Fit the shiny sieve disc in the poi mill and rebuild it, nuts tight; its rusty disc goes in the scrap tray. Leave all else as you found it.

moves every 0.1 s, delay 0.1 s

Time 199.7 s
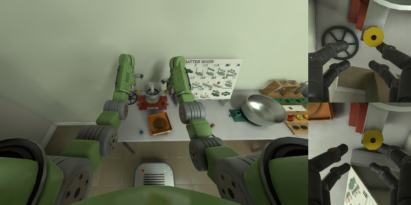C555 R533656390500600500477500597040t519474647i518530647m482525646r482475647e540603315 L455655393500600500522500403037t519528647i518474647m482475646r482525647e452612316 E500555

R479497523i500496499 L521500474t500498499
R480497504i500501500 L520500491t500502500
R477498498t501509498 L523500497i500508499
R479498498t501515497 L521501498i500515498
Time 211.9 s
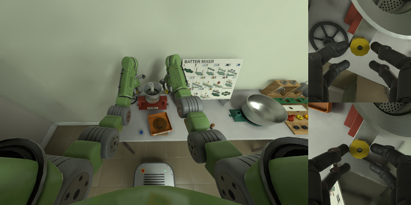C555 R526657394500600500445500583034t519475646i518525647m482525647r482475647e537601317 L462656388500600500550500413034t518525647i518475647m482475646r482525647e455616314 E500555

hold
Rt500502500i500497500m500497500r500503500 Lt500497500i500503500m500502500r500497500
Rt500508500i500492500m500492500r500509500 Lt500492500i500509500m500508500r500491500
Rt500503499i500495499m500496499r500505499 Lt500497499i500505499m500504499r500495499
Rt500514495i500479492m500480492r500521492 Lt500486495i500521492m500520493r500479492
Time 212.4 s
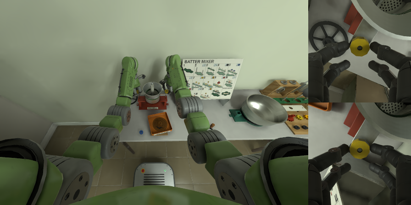C555 R526657394500600500444500583027t519479647i518522647m482521647r482479647e537601317 L462656388500600500550500413027t518521647i518478647m482479646r482521647e455616314 E500555

Rt500525488i500464481m500466482r500534481 Lt500475487i500536480m500534481r500466481
Rt500533482i500454470m500458472r500542472 Lt500466481i500546470m500542472r500459472
Ri500455471m500471480r500529480 L500498498m500529481r500472481
R501498498500504500500t500534482i500454471m500471481r500529481 L500498499500504500500t500466482i500546471m500529482r500472482
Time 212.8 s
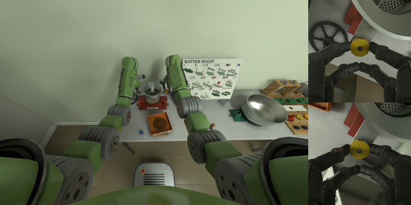C555 R526657394500600500444500583022t519481645i518520645m482505640r482496640e537601317 L462657388500600500550500413022t518519645i518481645m482495639r482504639e455616314 E500555

R501498497500508500500t500533482 L499498499500508500500
R501498497500509500500 L499498499501509500500m500529481r500472481
R501498497500510500500 L499498500501509500500
R501498497500510500500 L500498500500510500500
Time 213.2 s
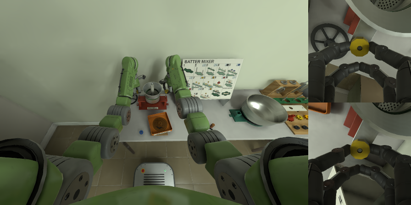C555 R527657393500600500455500589022t518482645i518520646m482505640r482496641e537602317 L462657389500600500539500408022t519519645i518481646m482495641r482505640e455616314 E500555

R501498497500510500500 L500498500500510500500
R501498497500510500500 L500498500500510500500
R501498497500511500500 L500498500500511500500
R501498497500511500500 L500498500500511500500
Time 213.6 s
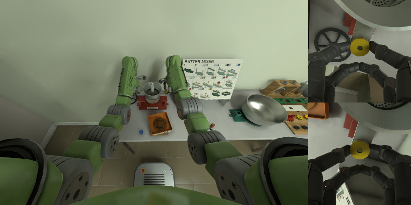C555 R527657393500600500466500594022t517482645i518520646m482505640r482496641e538603316 L462657389500600500528500404022t520519645i518481646m482495641r482505640e455615315 E500555

R501498497500511500500 L500498500501510500500
R501498497500511500500 L500498500501510500500
R501498497500510501500 L500498500500511500500
R501498497500510501500 L500498500500510500500
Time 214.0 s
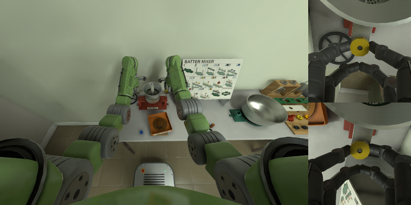C555 R527657392501600500480500598022t518482645i518520646m482505640r482496641e538604316 L462657390500600500513500401022t519519645i518481646m482495641r482505640e455614315 E500555

R501498497500511500500 L500498500500510500500
R501498497500510500500 L500498500500510500500
R500498497500509500500 L500498500500509499500
R500498498500506500500i499453470r500529479 L500498499501506499500
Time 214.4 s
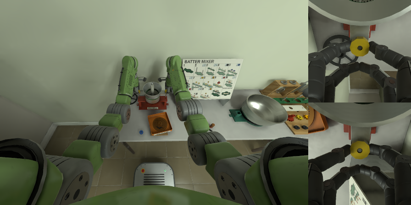C555 R527657392500600500496500600022t518482645i518520646m482505640r482496641e538605315 L461657391500600499497499400022t519519645i518481646m482495641r482505640e455613316 E500555

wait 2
Ri499454470 Li501546470m500529480r500471480
Ri499454470 Li501546470
Ri499454470 Li501546470
Ri499454470 Li501546470
Ri499454470 Li501546470
R501498498501502500500i499454470 L500498499500501500500i502546470
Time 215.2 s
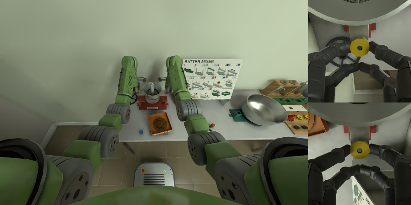C555 R527657392500600500497500600022t518482645i518520646m482505640r482496641e538605315 L461657391500600500495500400022t519519645i518481646m482495641r482505640e455614316 E500555

R501498498501507500500i498454470 L501498500500507500500i502546470
R500498497500514500500i498454470 L501498500500514500500i502546471
R500498496500518500500i498454470 L501498501500517500500i502546471
R500498496500518500500i498454470e500499501 L501498501500518500500i502546470
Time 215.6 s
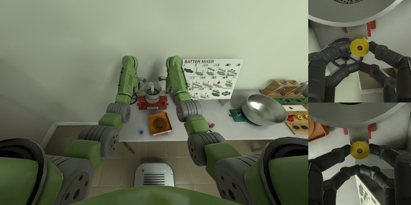C555 R527657391501600500517500598022t518482645i518520646m482505640r482496641e538607315 L462657392500600500476500403022t519519645i518481646m482495641r482505640e455613316 E500555

R500498496500518501500i498454471m500470480e500499501 L501498501500518500500i502546470
R500498496500519501500i498454470 L501498501500518500500i502546470
R500498496500519500500i498454470 L501498501500519500500i502546471
R499498496500518500500i498454470 L502498501500518500500i502546470
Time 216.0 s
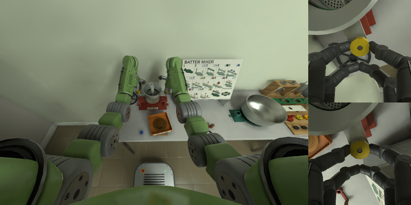C555 R527658390500600500542500591022t518482645i518520646m482505641r482495641e538608314 L462658393500600500451499413022t520519646i518481646m482495641r482505640e455611317 E500555

R500498497501513500500i498454470 L502498500501512500500i502546470
Ri498454470 Li502546471
Ri498454470 L501498498500502500500i502546471
Ri498454470 Li502546470
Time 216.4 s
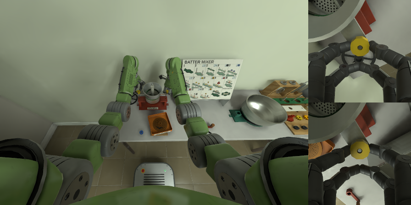C555 R527658389500600500548500588022t517482645i518520646m482505641r482495641e538609313 L462657393500600500446500416022t520519646i518481646m482495641r482505640e456611317 E500555

Rt502529485i498459476m500474483r500526483 Lt498471485i502541476m500525483r500475483
Rt501513495i499481493m500488494r500512494 Lt499487495i501519493m500512494r500489494
Rt500499500i500500501m500500501r500500501 Lt500501500i500500501m500500501r500500501
Rt500499500i500501500m500501500r500499500 Lt500501500i500499500m500499500r500501500
Rt500499500i500502500m500501500r500499500 Lt500501500i500498500m500499500r500501500
Rt500499499i500502499m500501499r500499499 L500499498t500501499i500498499m500499499r500501499
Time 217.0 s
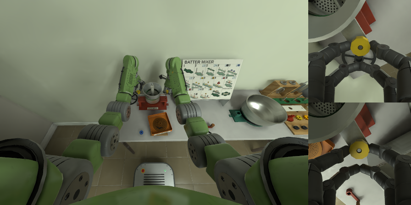C555 R527658389500600500549500587028t516478646i518522646m482507642r482493642e538609313 L462657393500600500445500417027t520522646i518479647m482493642r482507641e455611317 E500555

Rt501497500i500504500m500504500r500496500 Lt500503499i500496499m500496500r500504500
Rt502494500i500505500m500513503r500487503 Lt499506500i500495500m500487503r500513503
Rt502494501m500515504r500485504 Lt498506501m500485504r500515504
Rt501497501i500502501m500514504r500486504 Lt498502501m500486504r500514504
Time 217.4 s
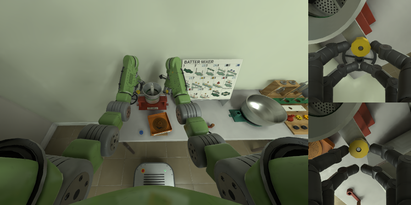C555 R527658389500600500550500587037t518473646i518526646m482517644r482483644e538609313 L462657393500600500444500417037t520527646i518474646m482483644r482516644e455611317 E500555

Rt500501500m500509502r500491502 Lt499499501m500491503r500509503
R501499499500495500500t500502500m500505501r500495501 L500498497500494500500
R501499500500488500500r500497501 L499498496500486500500t500499500m500497501r500503501
R501499500500484500500 L498499495500482500500
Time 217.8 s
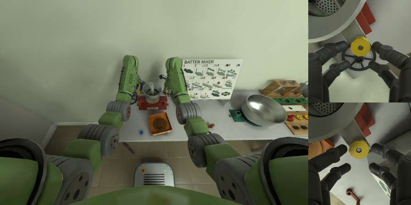C555 R527658390500600500542500591037t518474646i518527647m482525646r482475646e538609314 L462657393500600500453500412037t519527647i518474646m482475647r482525646e455611317 E500555

R501499500500483500500m500501500 L499500495500482500500
R501499501500483500500 L499499495500482500500
R501499501500483500500 L499499495500481500500
R501499501500484500500 L499499495500481500500
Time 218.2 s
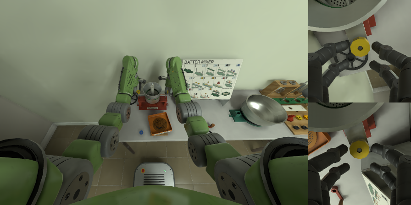C555 R527658391500600500520500598037t518474646i518527647m482526646r482474647e538607315 L462657392500600500476500403037t519526647i518473646m482474647r482526646e455613316 E500555

R500499501500484500500 L500499495500482500500
R500499501500484500500 L500498496500482500500
R500499501500484500500 L500499496500482500500
R500499500500483500500 L500499495501482500500
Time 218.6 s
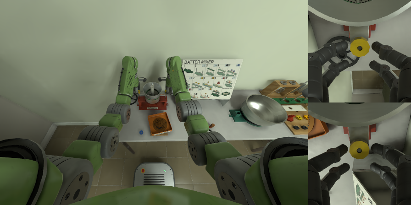C555 R527658392500600500492500600037t518474646i518527647m482526646r482474647e538605316 L462657390500600500508500400037t519526647i518473646m482474647r482526646e455614315 E500555

R500499500500483500500 L500499495501482500500
R500498501500484500500 L501498495500482500500
R500499501500484500500e500491504 L501498495500481500500e500499501
R499499501500484500500 L501499496500481500500e500502501
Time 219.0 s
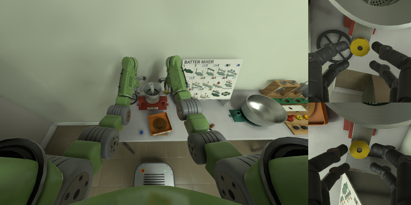C555 R527658393500600500470501596037t518474646i518527647m482526646r482474647e538603317 L462657389500600500532500405037t519526647i518473646m482474647r482526646e455616314 E500555

R499499501501484500500 L501499496500482500500e500502502
R499499499501489500500 L501499496500489500500e500501502
R500499498500496500500 L500498497500496500500
hold
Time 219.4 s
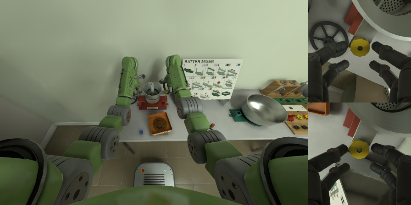C555 R527657394500600500453500588037t518474646i518527647m482526646r482474647e537602317 L462656388500600500552500414037t519526647i518473646m482474647r482526646e455616314 E500555

Rt500501500i500497499m500499500r500502499 L500499498t500499500i500501500m500502500r500499500
Rt500507500i500492499m500494500r500508500 Lt500493500i500507500m500508500r500493500
Rt500512500i500488499m500489500r500512500 Lt500488500i500511500m500512500r500488500
Rt500508500i500493500m500492500r500507500 Lt500492500i500508500m500507500r500492500
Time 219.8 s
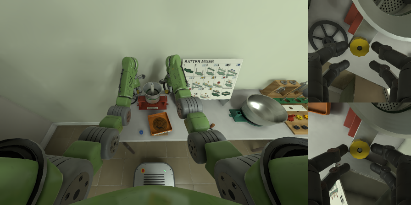C555 R527657394500600500453500588027t518479647i518522647m482522646r482480647e537602317 L462657388500600500552500414027t519521647i518478647m482480647r482521647e455616314 E500555

Rt500505498i500489497m500491497r500509497 Lt500493497i500511496m500511496r500490496
Rt500518491i500471486m500476488r500524487 Lt500480490i500529486m500526486r500475487
Rt500530482i500455471m500462475r500538474 Lt500469482i500544472m500539473r500462474
Rt500531482i500454470m500466477r500534476 Lt500468481i500545470m500534475r500466476
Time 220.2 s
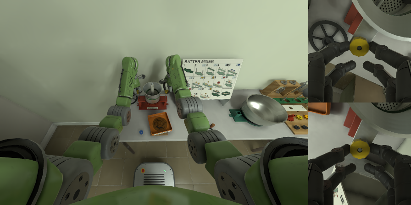C555 R527657394500600500453500588023t518481646i518520646m482507641r482494641e537602317 L462657388500600500552500414023t518519646i518480646m482495641r482506641e455616314 E500555

Rt500534481i500452469m500470480r500530480 Lt500465481i500547470m500531479r500469479
R500498497500506500500 L499497499500506500500t500466481m500530480r500470480
R501498497500513500500 L499497500500513500500
R501498496500517500500 L498498501500517500500m500530479
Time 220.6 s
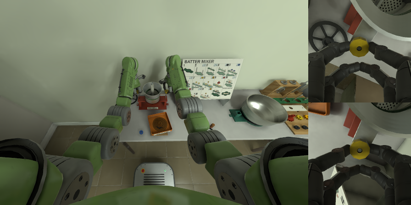C555 R527657393500600500461500592022t517482646i518519646m482505641r482496641e537603317 L462657388500600499543500410022t519518646i518480646m482496641r482505641e455616314 E500555

R501498496500518500500 L499498501501518500500
R501498496500519500500e501500501 L499498501501518500500
R502498496500519500500e501500500 L500498501500518500500
R501498496501519500500e501501499 L500498502500519500500e500495503
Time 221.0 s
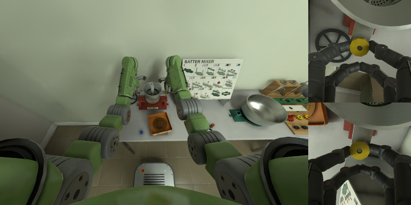C555 R527658392500600500486500599022t514481646i518520646m482505641r482496641e538605316 L462657390500600500519500402022t521518645i518481646m482496641r482505641e455615315 E500555

R502498495500520500500 L500498501500519500500
R502498496500515500500 L500498500500514500500
Rt505533481i499452468
R501498498i498452468
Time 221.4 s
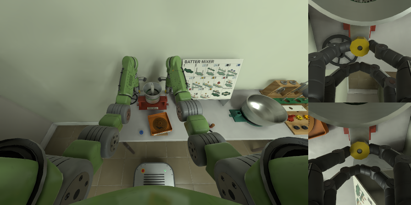C555 R527657391500600500504500600022t516482646i518520646m482505641r482496641e538605315 L462657390500600500502500400022t521519646i518481646m482496641r482505641e455614315 E500555

Ri498452468 Lt497466481i501546470
Rt501534481i498452468 Li502546470
Ri498452468 Li502546470
Ri498452468 Li502546470
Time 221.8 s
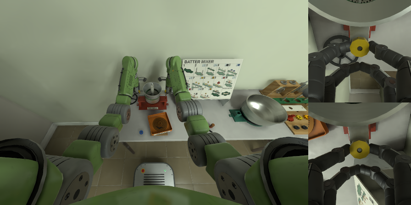C555 R527657391500600500504500600022t518482646i518520646m482505641r482496641e538605315 L462657390500600500501500400022t519519646i518481646m482496641r482505641e455614316 E500555

R500497499i498452468 Lt499466481i502546470
Ri498452468 Li502546470
Ri498452468 Li502546470
Ri498452468 Li502546470
Ri498452468 Li502546470
Ri498452468 Li502546470
Ri498452468 Li502546470
Ri498452468 Li502546470
Ri498452468 Li502546470
R499497498500505500500i498452468 L499498499500505500500i502546470
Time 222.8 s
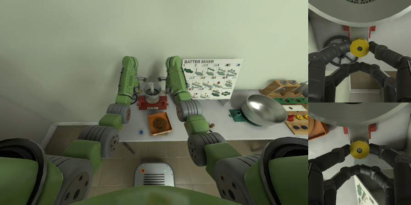C555 R527657391500600500504500600022t518481646i518519646m482505641r482496641e538605315 L462657390500600500501500400022t519519646i518481646m482496641r482505641e455614316 E500555

R499497497500511500500i498452468 L499498500500511500500i502546470
R499497497500514501500i498452468 L500498501500514499500i502546470
R500497496501514501500i498452468 L500498501500514499500i502546470
R500497497501511500500i498452468 L500498500501510500500i502546470
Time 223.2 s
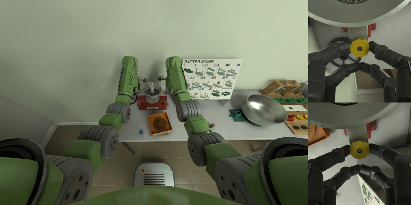C555 R527657391500600500521500598022t517482646i518520646m482505641r482496641e538607314 L462657391500600499484499401022t519519646i518481646m482496641r482505641e455613316 E500555

Ri498452468 L500498499501505500500i502546470
Ri498452468 Li502546470
Ri498452468 Li502546470
Ri498452468 Li502546470
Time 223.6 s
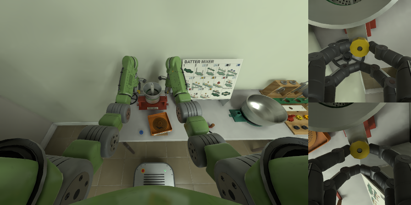C555 R527657390501600500525500597022t517481646i518519646m482505641r482496641e538607314 L462657391500600500480500402022t519519646i518481646m482496641r482505641e455613316 E500555

Ri498452468 Li502546470
Ri498452468 Li502546470
Ri498452468 Li503546470
R500497498500502501500i498452468 L500498499500502500500i503546470
R500497498500507501500i497452468 L500498500500507500500i503546470
R499498497500513500500i497452468 L500498500500512500500i503546470
R499497497500515500500i497452468 L500498501500514500500i503546470
R499497497500514500500i497452468 L500498501500513500500i503546470
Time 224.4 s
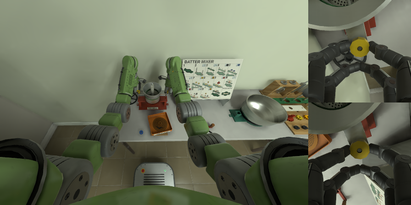C555 R527657390500600500536500593022t516481646i518520646m482505641r482496641e537607314 L462657392500600500469500405022t519519646i518481646m482496641r482505641e455612317 E500555

Rt503534481i497452468 L500497500501509500500i503546470
Ri497452468 L500497499501504500500i503546470
Ri497452468 Li503546470
Ri497452468 Li503546470
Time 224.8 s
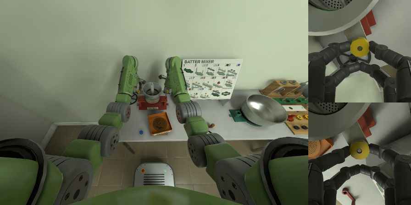C555 R526657390500600500542500591023t516481646i518520646m482505641r482496641e537608314 L462657392500600500460500408022t520519646i518481646m482496641r482505641e455612316 E500555

Ri496452468 Li503546470
Ri496452468 Li503546470
Ri496452468 Li503546470
R501497498t504534481i496452468 Li503546470
Ri496452467 Li504546470
Ri495452467 Li504546470
Ri495452467 Li504546470
Ri495452467 Li504546470
Ri495452467 Li504546470
Ri495452467 Li504546470
Ri495452467 Li504546470
Ri494452467 Li504546470
Ri494452467 L500498499500505500500i504546470
Ri494452467 L500498500500510500500i504546470
Ri494452467 L501498501500513500500i504546470
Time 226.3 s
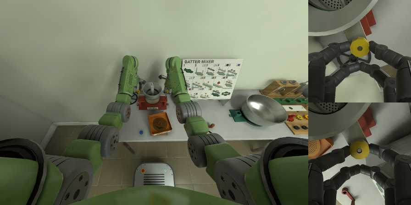C555 R527657390500600500542500591023t516481646i518520646m482505641r482496641e538608314 L462657392500600500457500410022t520519646i518481646m482496641r482505641e455612317 E500555

Ri494452467 L501498500500514500500i504546470
Ri493452467 L501498500500510500500t497466481i505546470
Ri493452467 Li505546470
Ri493452467 Li505546470
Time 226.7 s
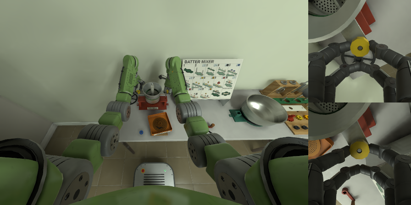C555 R527657390501600500542500591023t516481646i518520646m482505641r482496641e538608314 L462657393500600499445499417022t520519646i518481646m482496641r482505641e455611317 E500555

Rt504534481i493452467 Li505546470
Ri493452467 Li505546470
Ri493452467 Li505546470
Ri493452467 Li505546470
Ri492452467 L500499498500500500500i506546470
Ri492452467 Li506546470
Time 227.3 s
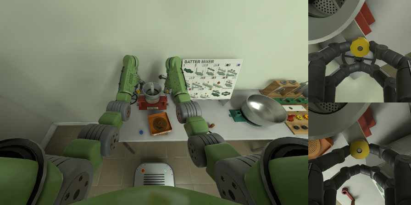C555 R527657390501600500542500591023t516481646i518520646m482505641r482496641e538608314 L462657393500600499445499417022t520519646i518481646m482496641r482505641e455611317 E500555

Ri492452467 Li506546470
Ri492452467 Li506546470
Ri492452467 Lt499478491i503531486m500520489r500480489
Ri492452467 Lt500496499i500506499m500503499r500497499
Ri492452467 Lt500501500i500499500m500498500r500502500
Ri491452467 Lt500501500i500499500m500497500r500503500
Ri491452467 Lt499501499i500498499m500497499r500503499
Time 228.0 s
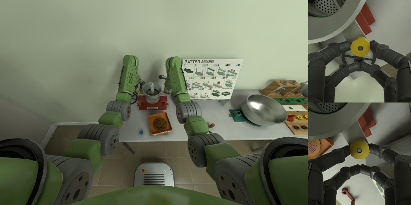C555 R527657390500600500542500591023t516481646i518520646m482505641r482496641e537608314 L462657393500600499445499417027t520522646i518479646m482493642r482508642e455611317 E500555

Ri491452467 Lt499501500i500498500m500497500r500503500
Ri491452467 Lt499506500i500494500m500488502r500511502
Ri491452467 Lt499507500i500494501m500485504r500514504
Ri491452467 Li500496500m500485504r500514504
Ri491452467 Lt499500500i500499500m500490503r500510503
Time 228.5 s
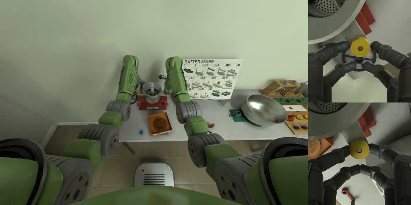C555 R527657389500600500542500591023t516481646i518520646m482505641r482496641e538608314 L462657393500600499444499417038t519528646i518474646m482482644r482519644e455611317 E500555

Ri491452467 L500498497501498500500m500494502
Ri490452467 L499497497501491500500
Ri490452467 L499498496500485500500r500501501
Ri490452467 L499498495500483500500
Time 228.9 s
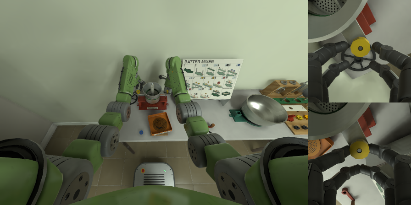C555 R527657389500600500542500591023t516481646i518520646m482505641r482496641e538608314 L462657393500600500452500412037t518527646i518473646m482474646r482526646e455611317 E500555

Ri490452467 L499498495500482500500
Ri490452467 L498499495500482500500
Rt504534481i490452466 L499499495500482500500
Ri490452466 L499499495500482500500
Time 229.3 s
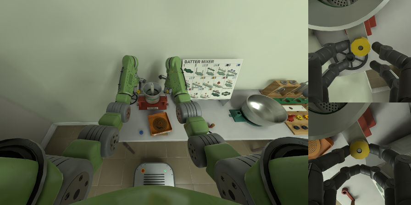C555 R527657389500600500542500591023t516481646i518520646m482505641r482496641e538608314 L462657391500600500478500403037t518527646i518473646m482474646r482526647e455613316 E500555

Ri489452466 L500498495500483500500
Ri489452466 L500499495500483500500
Ri489452466 L500498495500482500500
Ri489452466 L500498495500482500500
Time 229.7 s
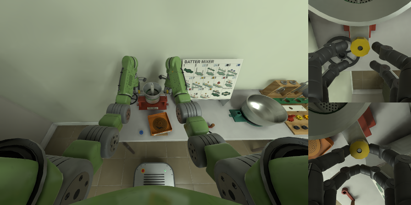C555 R527657389500600500542500591023t517481646i518520646m482505641r482496641e538608314 L462657390500600500508500400037t518527646i518473646m482474646r482526647e455614315 E500555

Ri489452466 L500498495501483500500
Ri489452466 L501499495500483500500
Ri489452466 L501499495500482500500
Ri489452466 L501499495500482500500
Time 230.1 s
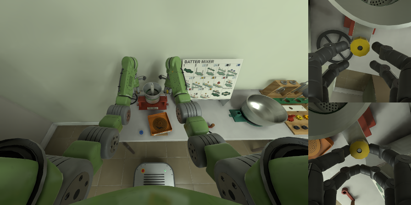C555 R527657389501600500542500591023t517481646i518520646m482505641r482496641e538608314 L462657389500600500531500405037t518527646i518473646m482474646r482526647e455615314 E500555

Ri489452466 L501499495500485500500
Ri489452466 L500498497500492500500
Ri488452466
Ri488452466
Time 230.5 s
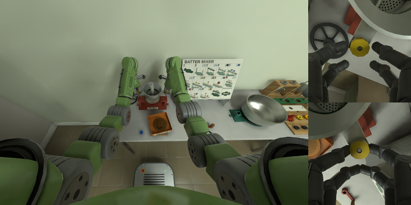C555 R527657389500600500542500591023t517481646i518520646m482505641r482496641e537608314 L462657388500600500548500412037t518527646i518473646m482474646r482526647e455616314 E500555

Ri488452466 Lt500496500i500504500m500504500r500495500
Ri488452466 Lt500491500i500509500m500510500r500490500
Ri488452466 Lt500489500i500511500m500512500r500488500
Ri488452466 Lt500498500i500503500m500503499r500496499
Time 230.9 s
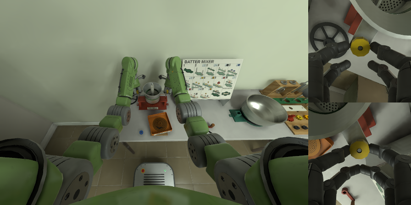C555 R527657389500600500542500591023t517481646i518520646m482505641r482496641e537608314 L462657388500600500548500412026t518521647i518479647m482481647r482519647e455616314 E500555

Ri488452466 Lt500489495i500515494m500514494r500485493
R500497498i488452466 L500499498t500476488i500533482m500529483r500470482
Ri488452466 Lt500467481i500544471m500540473r500460472
Ri487452466 Li500543472m500529479r500471480
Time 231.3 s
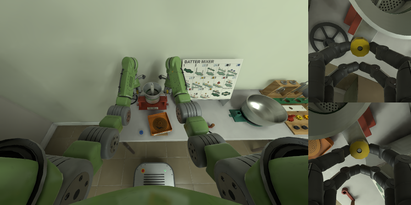C555 R527657389501600500542500591023t517481646i518520646m482505641r482496641e537608314 L462657388500600500547500412023t518520646i518481645m482494640r482504640e455616314 E500555

Ri487452466 L500498498500502500500t501466481i500545471m500530480r500471480
Ri487452466 L499497499501507500500r500471481
Ri487452466 L499497500501512500500
Ri487452466 L499497500500514500500
